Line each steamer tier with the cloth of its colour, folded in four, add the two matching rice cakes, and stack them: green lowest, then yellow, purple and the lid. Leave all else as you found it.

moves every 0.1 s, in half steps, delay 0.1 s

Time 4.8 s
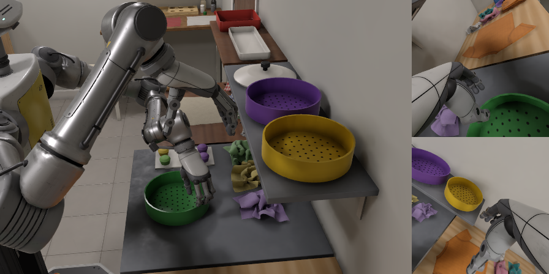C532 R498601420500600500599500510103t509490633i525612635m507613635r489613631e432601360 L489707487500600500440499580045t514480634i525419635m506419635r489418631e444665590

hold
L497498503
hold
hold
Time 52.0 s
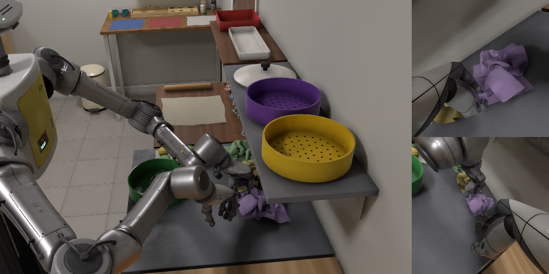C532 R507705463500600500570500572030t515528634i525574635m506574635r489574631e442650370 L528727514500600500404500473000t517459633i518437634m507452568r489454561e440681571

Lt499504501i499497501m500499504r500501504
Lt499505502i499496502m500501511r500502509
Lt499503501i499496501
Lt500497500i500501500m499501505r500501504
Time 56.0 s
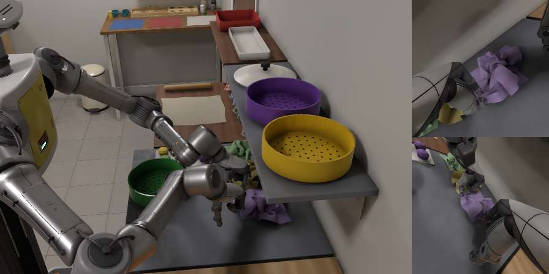C532 R515711472500600500572500570038t512513634i516587636m506547580r489543571e448656380 L523722515500600500401500487000t518456633i518440634m507452568r488453560e439680579

R509504510t501508500i500495500 L483496505500510500500t501487495
R509506510t501507500i500495500 L481496506500508500500t501487495
R509504513499502499500t501506500i500494500 L480496505499508501500t501487495
R511506512t500502500i500494500 L480496505499510501500t501487495
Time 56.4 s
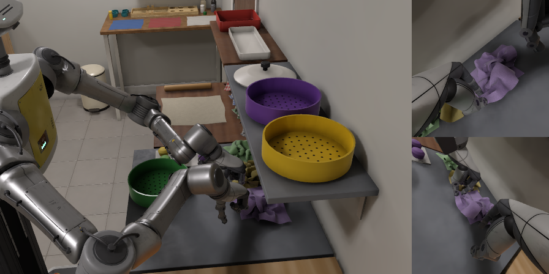C532 R517712475500600500573500568026t514522634i516582636m506547580r489543571e450657383 L520722516500600500400500493000t518456633i518440634m507452568r488453560e438680583

R511506512500502500500t501502500i500494500 L478496506500510500500t501487495
R509506510500504500500t501503500i500494500 L477496507500510500500t501487495
R509504510i500493499 L477496505500510500500t501487495
R509504510501502499500t501505500i500493499 L476498506500510500500t501487495
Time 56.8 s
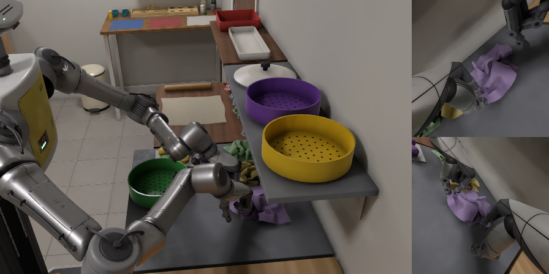C532 R520714477500600499575501566019t514526634i517575636m506547580r489543571e452659386 L516721517500600500400500501000t518456633i518440634m507452568r488453560e435681587

R511504512501502499500i500494500 L474498507500508500500t501487495e492496521
R509504510t501504500 L476498506500508500500t501487495
R505502506t501504500i500497500 L484498503t501487495
R501500501t501504500 Lt501487495
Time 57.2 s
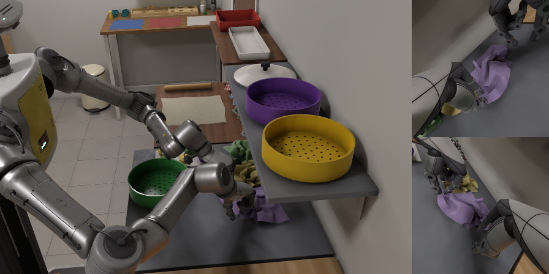C532 R522715479500600500575500566011t515530634i517568636m506547580r489543571e453660389 L511721518501600500400501507000t518456633i518440634m507452568r488453560e433680591

Rt500502500 Lt501487495
Rt500504499i500494499m500500499r500500499 Lt501487495
Rt500501500i499500500m501500500r500501500 Lt501487495
Rt500502500i500498500m501500500r500500499 Lt501487495
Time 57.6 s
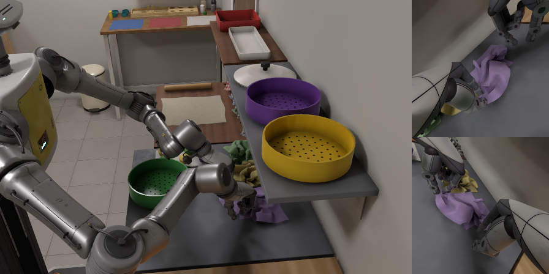C532 R523715479500600500575500566005t516534634i517564635m507547580r489543571e453660389 L511721518500600500400500507000t518456633i518440634m507452568r488453560e433681592

R500504508500504500500t500500501i500503501m500500501r500500501 Lt501487495
R502516523500510500500 Lt501487495
R504524531500516500500 Lt501487495
R506526530500516500500 Lt501487495
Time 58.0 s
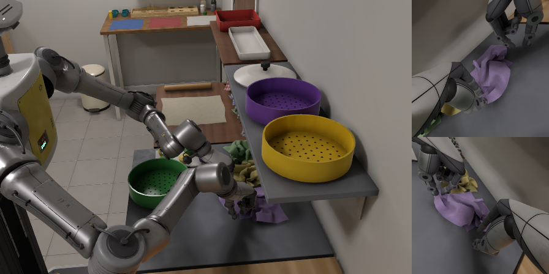C532 R523717482500600500578500562006t516534635i517566636m507547581r489543572e453662391 L511721518500600500400500507000t518456633i518440634m507452568r488453560e433681592

R503524524499516499500 Lt501487495
R500520518499516499500 L497498500500502500500t501487495
R501518513500512500500 Lt501487495
R502516509500506500500 Lt501487495
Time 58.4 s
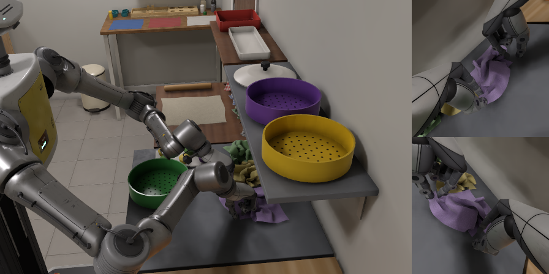C532 R524722486500600500585500553006t516534635i517566636m507547581r489543572e453668398 L511721518500600500400500508000t518456633i518440634m507452568r488453560e433680592

R503516506 L499498501t501487495
R503514503 Lt501487495
R501512501 Lt501487495
R499510501 Lt501487495
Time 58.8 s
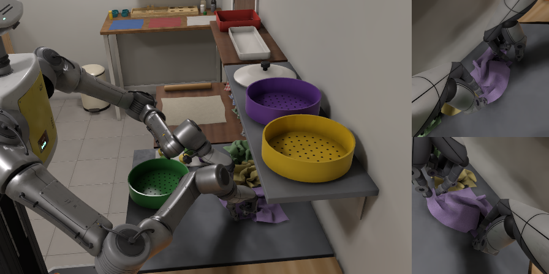C532 R525726487500600500586501551006t516534635i517566636m507547581r489543572e453671401 L511721518500600500400500508000t518456633i518440634m507452568r488453560e433680592

R499506501 Lt501487495
Lt501487495
Ri499501500 Lt501487495
Lt501487495
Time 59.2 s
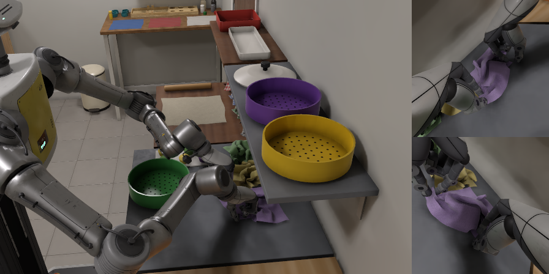C532 R525727487500600500586500551006t516534635i517566636m507547581r489543572e453671401 L511721518500600500400500508000t518456633i518440634m507452568r488453560e433680592

Lt501487495
R496504498t500501499 Lt501487495
R493504495 Lt501487495
R490504492 Lt501487495
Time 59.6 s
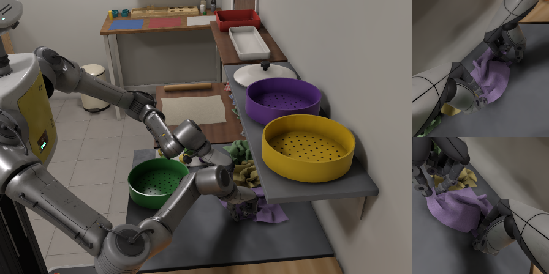C532 R525727487500600500586500551006t516535634i517566636m507547581r489543572e453671401 L511721518500600500400500508000t518456633i518440634m507452568r488453560e433680592

R491504490 Lt501487495
R489504488i500500499 Lt501487495
R489504488 Lt501487495
R491504487i500499499 Lt501487495
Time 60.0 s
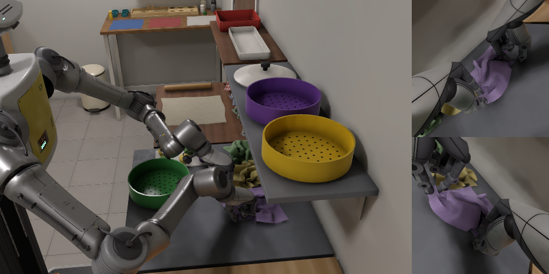C532 R524727486500600500586500551006t516535634i516568635m507547581r489543572e452672399 L511721518500600500400500508000t518456633i518440634m507452568r488453560e433680592

R491502487t500499501 Lt501487495
R489502488t500501500i500499500m500500499r500500499 Lt501487495
R488502489t500505499i501495499m500500497r500500497 Lt501487495
R489502488t500507498i501492498m500500496 Lt501487495
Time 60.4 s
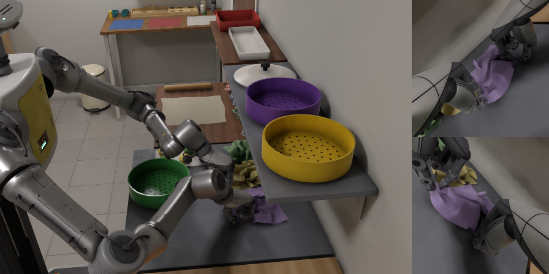C532 R522727484500600500586500551004t516537634i517567635m507547580r489543571e451672397 L511721518500600500400500508000t518456633i518440634m507452568r488453560e433680592

R489502488t500507498r500500497e498496489 Lt501487495
R489500488t500505499i501495499m500500497r500500497e498494489 Lt501487495
R489500488t499501500m500500497r500500497 Lt501487495
R491498490t499496501i500503501m500500497r500500497 Lt501487495
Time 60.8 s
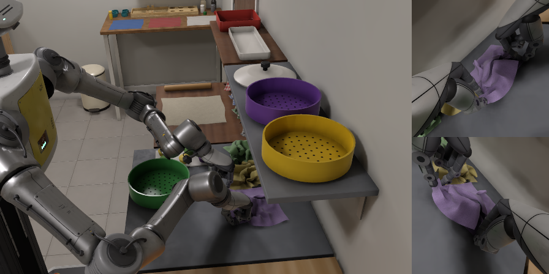C532 R520727481500600500586500551000t518544632i518559633m507547576r489544567e450671394 L511721518500600500400500508000t518456633i518440634m507452568r488453560e433681592

R488500489t499493502i499506502m500500497r500501497 Lt501487495
R488500489m500500499r500501500 Lt501487495
R489500488m500500502r500500502 Lt501487495
R489502488m500499504r500500504 Lt501487495
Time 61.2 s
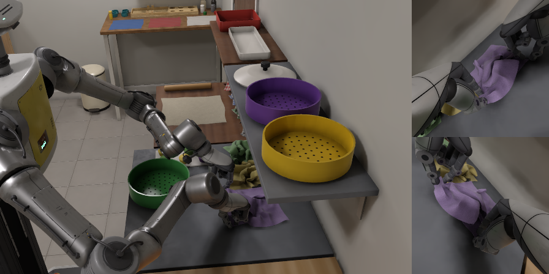C532 R519727479500600500586500551001t517538634i518564635m507548573r489544565e448671392 L511721518500600500400500508000t518456633i518440634m507452568r488453560e433680592

R488502487 Lt501487495
R488502487m500500503r500500503 Lt501487495
R488502487t499497500i499501500m500500502r500499503 Lt501487495
R488502487m500500502 Lt501487495
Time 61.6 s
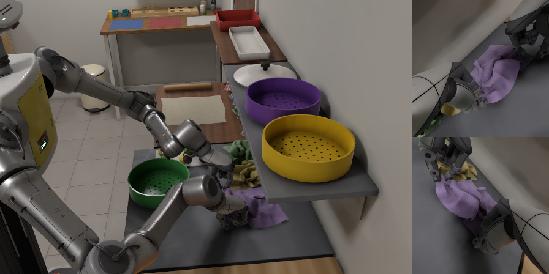C532 R517727477500600500586500551002t516537634i517566635m507547578r489544569e447671389 L511721518500600500400500508000t518456633i518440634m507452568r488453560e433680592

R485502487i499501500m500500502 Lt501487495
R485502487 Lt501487495
R487504485 Lt501487495
R487504485 Lt501487495
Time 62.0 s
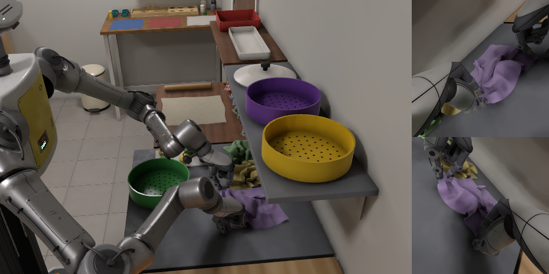C532 R514727474500600500586500551006t516535634i516568635m507547580r489543571e445671387 L511721518500600500400500508000t518456633i518440634m507452568r488453560e433680592

R487504485i500499500 Lt501487495
R485504487 Lt501487495
R485504487 Lt501487495
R484504485i500498500 Lt501487495
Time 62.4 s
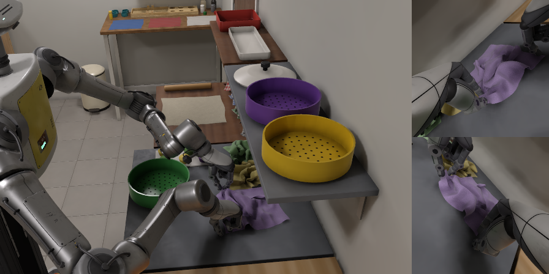C532 R512727472500600500586500551006t516535634i516568636m507547580r489543571e443671384 L511721518500600500400500508000t518456633i518440634m507452568r488453560e433680592

R485504484 Lt501487495
R488504487 Lt501487495
Ri500498500 Lt501487495
Ri500497500 Lt501487495
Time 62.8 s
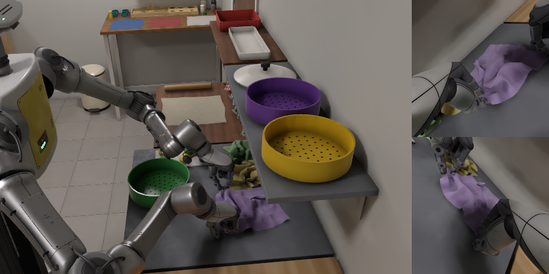C532 R510727469500600501586499551006t516535634i516568636m507547580r489543571e440671381 L511721518500600500400500508000t518456633i518440634m507452568r488453560e433680592

Lt501487495
Lt501487495
R496500498i500498499 Lt501487495
R497494497 Lt501487495
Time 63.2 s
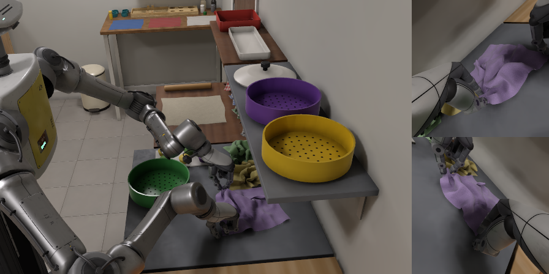C532 R510727469500600500586500551006t516535634i516567636m507547580r489543571e440671381 L511721518500600500400500508000t518456633i518440634m507452568r488453560e433680592

R500488500t500499500 Lt501487495
R501484501i500502500 Lt501487495
R501488504500502500500t499496500i499505500 Lt501487495
R504490504500506500500 Lt501487495
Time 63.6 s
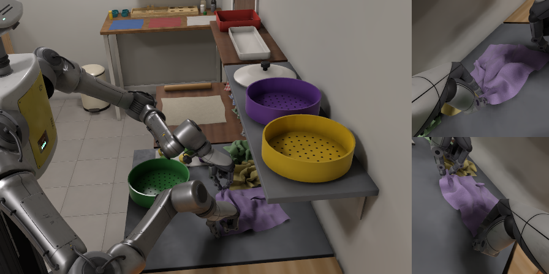C532 R510725469500600500586500551006t516534634i517566635m507547580r489543571e441670380 L511721518500600500400500508000t518456633i518440634m507452568r488453560e433680592

R505492506499508499500i500504500 Lt501487495
R507494505499508499500t500497500i500504500 Lt501487495
R508494506500508500500t500497500i500504500 Lt501487495
R511494506500508500500t499495500i499505500 Lt501487495
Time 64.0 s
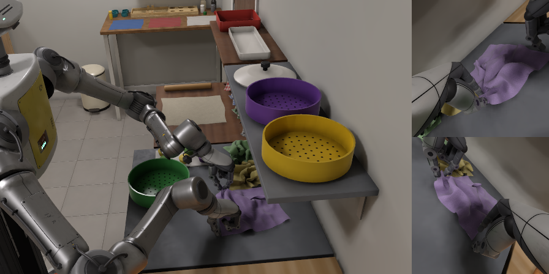C532 R512724470500600500589500546013t515530634i517571635m507547580r489543571e442670382 L511721518500600500400500508000t518456633i518440634m507452568r488453560e433680592

R512494508500508500500t500497500i500503500 Lt501487495
R514494509500508500500t499495500i500505500 Lt501487495
R514494509500510500500t499497500i500503500 Lt501487495
R514494509499510499500t499495500i500505500 Lt501487495
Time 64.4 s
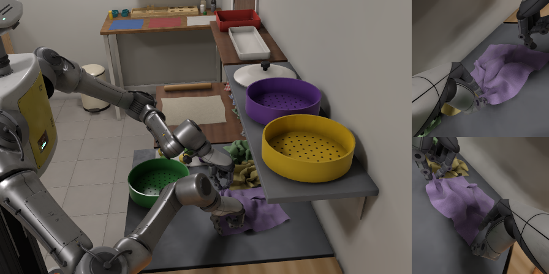C532 R515723471499600500591501541020t514525634i516576635m507547580r489543571e444671385 L511721518500600500400500508000t518456633i518440634m507452568r488453560e433680592

R515496508500508497500t500498500i500502500e513498518 Lt501487495
R515496508500508500500t499495500i500505500e513498518 Lt501487495
R514496506500508500500t500497500i500502500e512502519 Lt501487495
R511496509500508500500t499495500i500505500 Lt501487495
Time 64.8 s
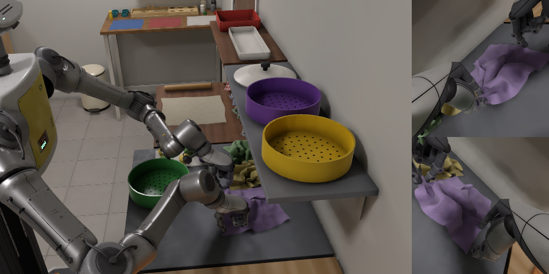C532 R518722473500600500594500535027t514521634i516581635m507547580r489543571e446671388 L511721518500600500400500508000t518456633i518440634m507452568r488453560e433680592

R511496506500508500500t500498500i500502500 Lt501487495
R511496506499508499500t499495500i500505500 Lt501487495
R508498506499508499500t500498500i500502500 Lt501487495
R505498506501508499500t499495500i500505500 Lt501487495
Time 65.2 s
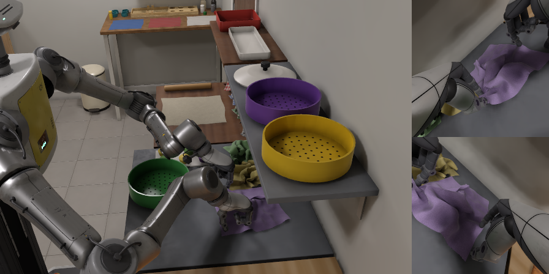C532 R521722474500600500596500529033t513516634i516585635m507547580r489543571e447672391 L511721518500600500400500508000t518456633i518440634m507452568r488453560e433680592

R503500503501508499500t499494500i500506500 Lt501487495
R501502501 Lt501487495
R501508501 Lt501487495
R501514504t500499500 Lt501487495
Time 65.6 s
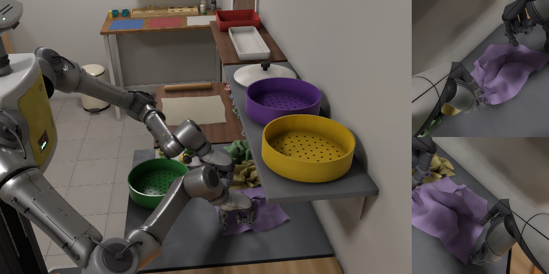C532 R522723475500600500597500525042t512511634i516591635m507547580r489543571e448673393 L511721518500600500400500508000t518456633i518440634m507452568r488453560e433680592

R500518503 Lt501487495
R499520501 Lt501487495
R499516501 Lt501487495
R499506501 Lt501487495
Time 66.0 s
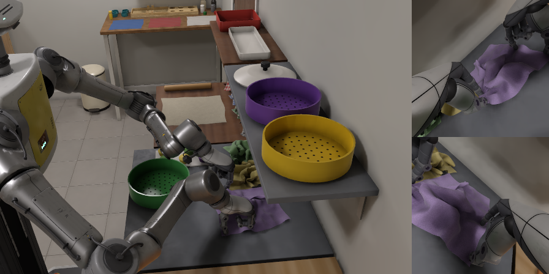C532 R523727475500600500597500525043t512510634i516592635m507547580r489543571e447675394 L511721518500600500400500508000t518456633i518440634m507452568r488453560e433680592

Lt501487495
Lt501487495
Rt500501500 Lt501487495
Rt500502500i500498500 Lt501487495
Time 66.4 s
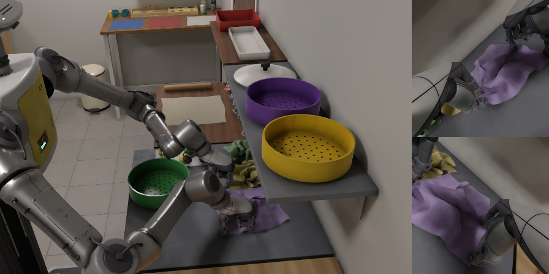C532 R523727475500600500597500525043t512509634i516592635m507547580r489543571e447675395 L511721518500600500400500508000t518456633i518440634m507452568r488453560e433680592

Ri500496500 Lt501487495
Rt500506500i500492500m500500498r500501498 Lt501487495
Rt500510500i501489500m500500496r500500497 Lt501487495
Rt500510500i501490500r500500497 Lt501487495
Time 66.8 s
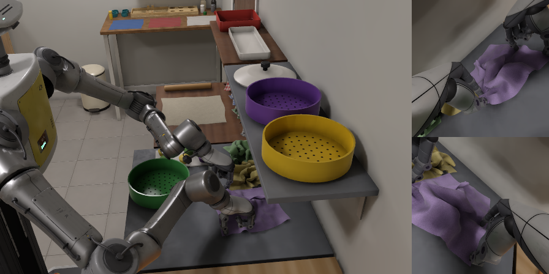C532 R523727475500600500597500525039t512512634i516587635m507547579r489544570e447675395 L511721518500600500400500508000t518456633i518440634m507452568r488453560e433680592

Rt501510499i501491499m500500497r500500497 Lt501487495
Rt500509499i500492499m500500497r500500497 Lt501487495
Rt500506499i500495499m500500497r500500497 Lt501487495
Rt500503500i500499500 Lt501487495
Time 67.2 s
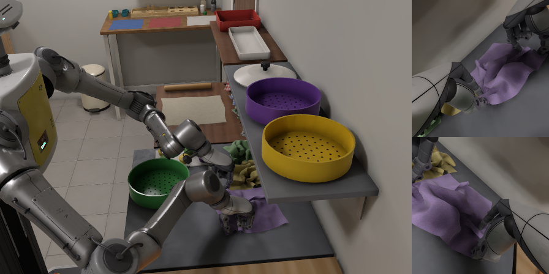C532 R523727475500600500597500525023t514522633i517576634m507547574r489544566e447675395 L511721518500600500400500508000t518456633i518440634m507452568r488453560e433680592

Rt499499501i500504501m500500502r500500502 Lt501487495
Rt499495501i499508501m500500506r500500505 Lt501487495
Ri499508501m500500507r500500506 Lt501487495
Rt499494500i499507500 Lt501487495
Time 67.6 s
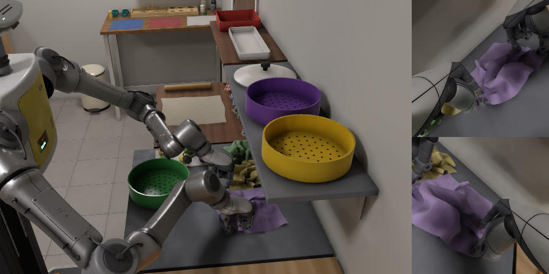C532 R523727475500600500597500525025t514522634i516579635m507547577r489543568e447675395 L511721518500600500400500508000t518456633i518440634m507452568r488453560e433680592

Rt499495500i500505500 Lt501487495
Rt499496500i500504500 Lt501487495
Lt501487495
Rt500500501i500501500 Lt501487495
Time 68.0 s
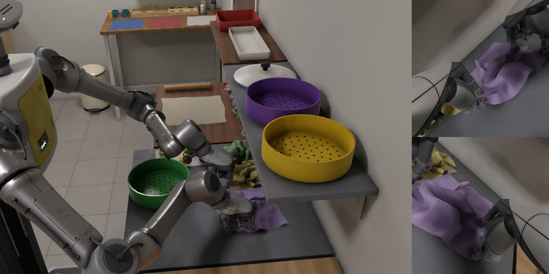C532 R523727475500600500597500525032t513518634i516585635m507547580r489543571e447675395 L511721518500600500400500508000t518456633i518440634m507452568r488453560e433680592

Rt500506500i500495500m500500499 Lt501487495
Rt501510499i501490499m500500496r500500497 Lt501487495
Rt501511498i501489499 Lt501487495
Rt501510498i501492499m500500496r500500497 Lt501487495
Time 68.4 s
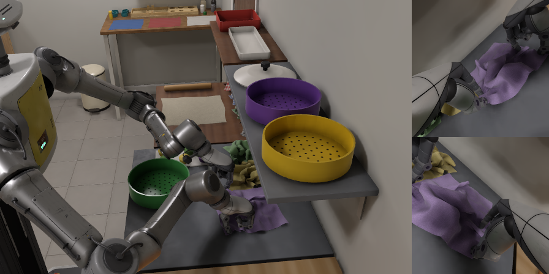C532 R523727475500600500597500525023t514523634i517578635m507547578r489543570e447675395 L511721518500600500400500508000t518456633i518440634m507452568r488453560e433680592

Rt500508499i500494499m500500497r500500497 Lt501487495
Rt500504500i500497500m500500497r500500497 Lt501487495
Rt499501501i500499501m500500497r500500497 Lt501487495
Rt499500501i500499501m500500497r500501497 Lt501487495
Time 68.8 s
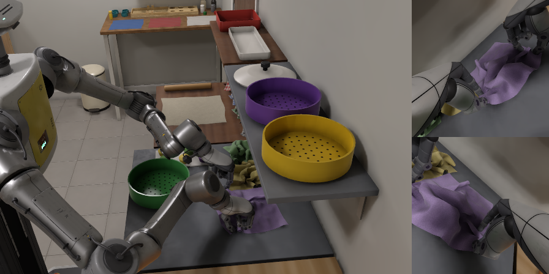C532 R523727475500600500597500525012t516531633i517572634m507547574r489544566e447675395 L511721518500600500400500508000t518456633i518440634m507452568r488453560e433680592

Lt501487495
Ri500501500r500501499 Lt501487495
Rt499497500m500500502r500499503 Lt501487495
Rt499497501i499502501m500500507r500499506 Lt501487495
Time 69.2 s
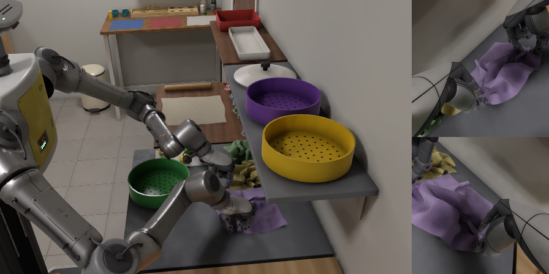C532 R523727475500600500597499525011t516532633i517572635m507547572r489545563e447675395 L511721518500600500400500508000t518456633i518440634m507452568r488453560e433680592

Rt499496501m500500508r500499506 Lt501487495
Rt500499501i500500501r500500505 Lt501487495
Rt500502500i500498500 Lt501487495
R499502499499500501500t501507499i501494499m499500499r500500499 Lt501487495
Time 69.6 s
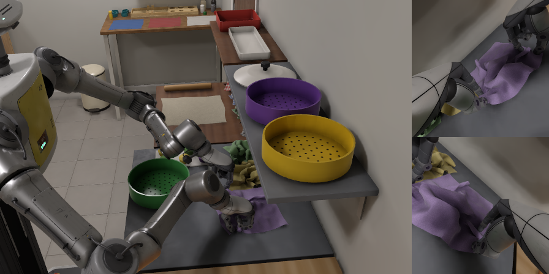C532 R523727475501600500597499525013t515530634i517572635m507547579r489543570e447675395 L511721518500600500400500508000t518456633i518440634m507452568r488453560e433680592

Rt501510498i501491498m500500496r500500497 Lt501487495
R497502500t501509498i501491498 Lt501487495
Rt500506498m500500497r500500497 Lt501487495
Rt500504499i500496499m500500497r500500497 Lt501487495
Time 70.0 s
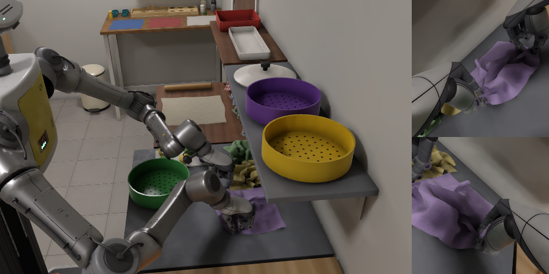C532 R523727475500600500597500525000t517539632i518563634m507547576r489543568e447675395 L511721518500600500400500508000t518456633i518440634m507452568r488453560e433680592

Rt499503500m500500497r500500497 Lt501487495
Rt499502500m500500497r500500497 Lt501487495
Rt499502500i500498500m500500497r500501497 Lt501487495
Rt499503500i500498500m500500497r500501497 Lt501487495
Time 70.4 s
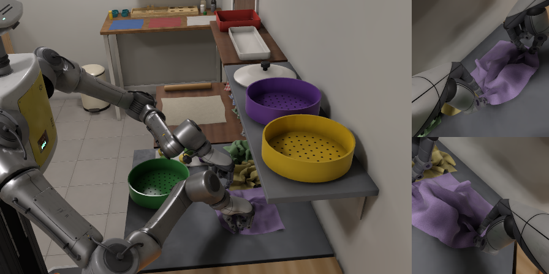C532 R523727475500600500597500525000t517542632i518561633m507547572r489543564e447675395 L511721518500600500400500508000t518456633i518440634m507452568r488453560e433680592

Rt499503500i500498500m500500497 Lt501487495
Rt499503499i500497499m500501497r500501498 Lt501487495
Rt500504499i501496499 Lt501487495
Rt500504499r500501499 Lt501487495
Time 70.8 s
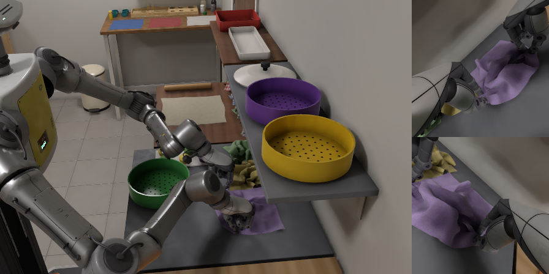C532 R523727475500600500597500525000t517542632i518560633m507548569r489545561e447675395 L511721518500600500400500508000t518456633i518440634m507452568r488453560e433680592

Rt500504499m500501499r500502499 Lt501487495
Rt500504499 Lt501487495
Rt500504499 Lt501487495
Rt500504499 Lt501487495
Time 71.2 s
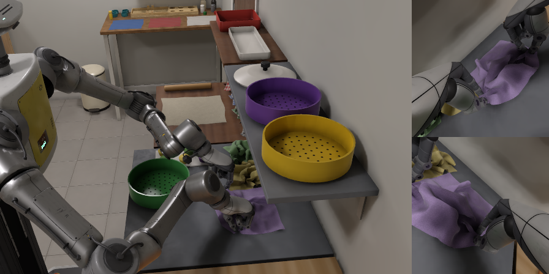C532 R523727475500600500597500525000t517542633i518559633m507549568r489547560e447675395 L511721518500600500400500508000t518456633i518440634m507452568r488453560e433680592

R497498500t500509497i501492497 Lt501487495
R497492500t500511496i501490496 L497494500t501487495
R496484498t500511496i501489496 L497490500t501487495
R494478497t501511496 L497486500t501487495
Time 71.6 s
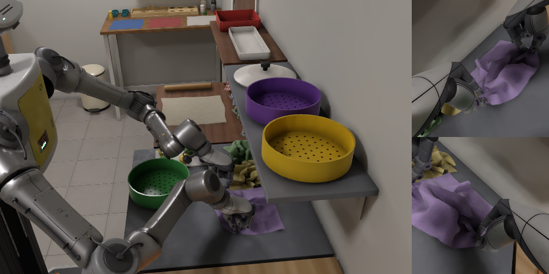C532 R522726475500600500597500525000t517543633i518559633m507549567r489547560e447675395 L511721518500600500400500508000t518456633i518440634m507452568r488453560e433680592

R493476495t501511496 L496484498t501487495
R492476494t501512496i502489496 L496482498t501487495
R489474494t501512496 L494482497t501487495
R488472492t501512496 L493480495t501487495
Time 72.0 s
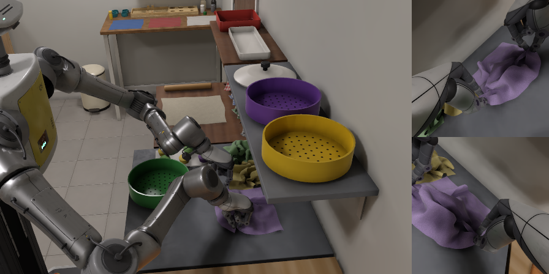C532 R521722474500600500597500525000t517543633i518559634m507549567r489547560e447673393 L510718518500600500400500508000t518456633i518440634m507452568r488453560e434679592

R484468488t501512496e501480480 L490474492t501487495
R478464482t501512496i502488496 L486470491t501487495
R473460479t501512496 L482466489t501487495
R471458477t501513495 L479464489t501487495
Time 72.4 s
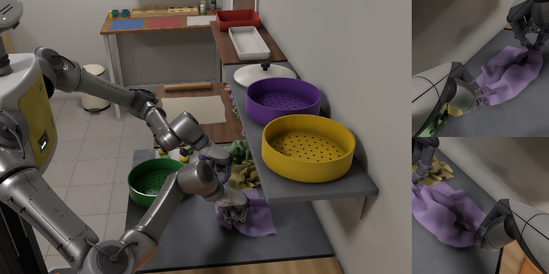C532 R518715471500600500597500525000t517543633i518559634m507549567r489547560e447670388 L509713516500600500400500508000t518456633i518440634m507452568r488453560e435678592

R470458479t501514495i502487495 L479462489t501487495
R469458477t501514495 L481460488t501487495
R470456479t501514495 L482460489t501487495
R475456482t501514495 L483460491t501487495e516482497
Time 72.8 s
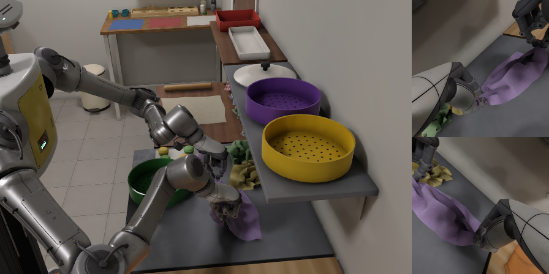C532 R512707466500600500597500525000t517543633i518559634m507549567r489547560e444666382 L505705513501600500400501508000t518456633i518440634m507452568r488453560e436677591

R478458488t501514495 L482462492t501487495
R482458489t501514495 L486462494t501487495
R483458491t501514495 L486462494t501487495
R483458491500498500500t501514495 L488460495t501487495
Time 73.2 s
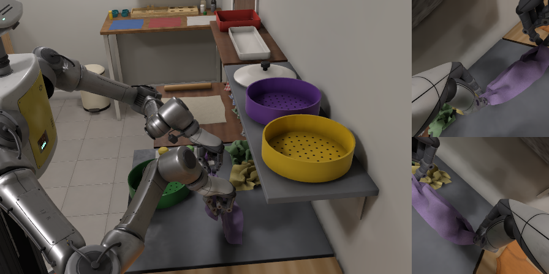C532 R508698463500600500597500525000t517543633i518559634m507549567r489547560e443662377 L502697512501600500400501508000t518456633i518440634m507452568r488453560e439674591

R485456492t501514495e504470486 L488460495t501487495
R485456492t501514495 L488460495t501487495
R486458494t501514495 L488460495t501487495
R486458494t501514495 L489458497t501487495
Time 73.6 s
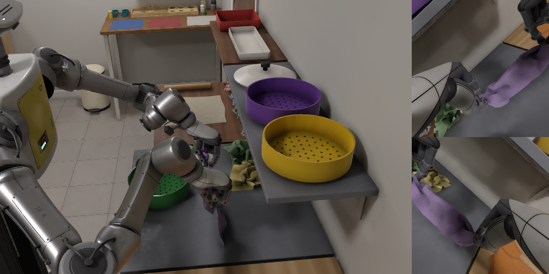C532 R505689461500600500597500526000t517543633i518559634m507549567r489547560e443656374 L499689510500600500400500508000t518456633i518440634m507452568r488453560e441671589

R488456495t501514495 L489458497t501487495
R489456497t501514495 L489458497t501487495
R490454498499498501500t501514495 L490456498t501487495e516474497
R490454498t501514495 L490456498t501487495
